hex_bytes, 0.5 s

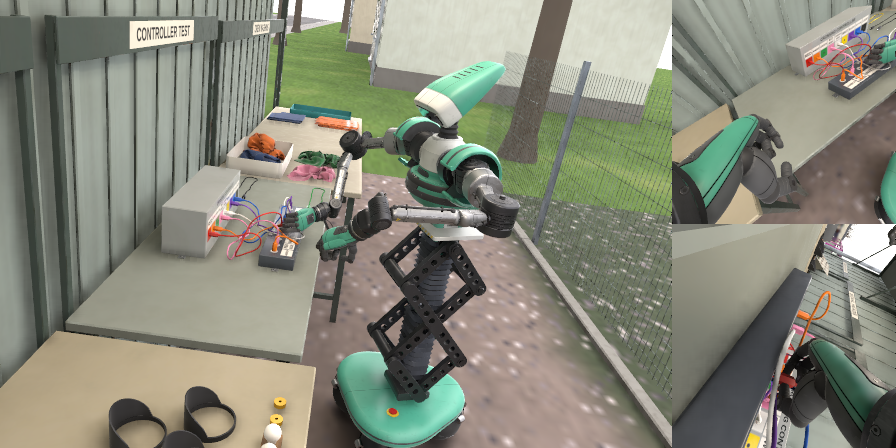R -110 758 1840, -95 30 13, -14 -1 -99, 2, tips 15 34 106, 18 57 108, 7 45 61, -10 44 55, -22 42 50. L 81 605 1287, 9 95 29, 96 -1 -27, 12, tips 17 -28 106, 17 -66 108, 7 -44 74, -9 -40 66, -21 -39 60. Base. Camera 1646, 5 36 93, 99 -13 0

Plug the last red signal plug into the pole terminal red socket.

8247F57FF800800800FFF81289378E81E77E7818037FA80E800800800800800800800800800800800800DFD800800800800800800800800800800800800800800800800800800
